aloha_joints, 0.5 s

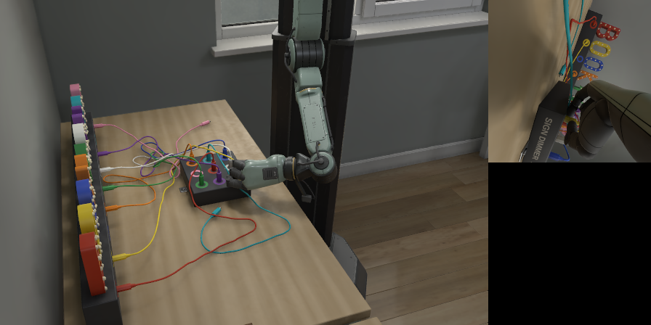R joints -22 -4 62 -71 -101 51, 310 -148 67, -55 -79 -28, 80 -59 11, 0, tips 17 43 128, 27 67 132, 8 54 76, -14 52 68. Torso joints 826. Base. Camera 1432 187 840, -82 -22 -53, -26 97 -1
[-0.384, -0.076, 1.075, -1.247, -1.762, 0.892, 0.00, 0.017, 0.043, 0.128, 0.027, 0.067, 0.132, 0.008, 0.054, 0.076, -0.014, 0.052, 0.068, 0.826, 0.000, 0.000, 0.000]

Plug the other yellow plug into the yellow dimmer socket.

[-0.397, -0.070, 1.065, -1.239, -1.772, 0.888, 0.11, 0.023, 0.035, 0.129, 0.023, 0.079, 0.131, 0.008, 0.053, 0.090, -0.014, 0.048, 0.080, 0.826, 0.000, 0.000, 0.000]
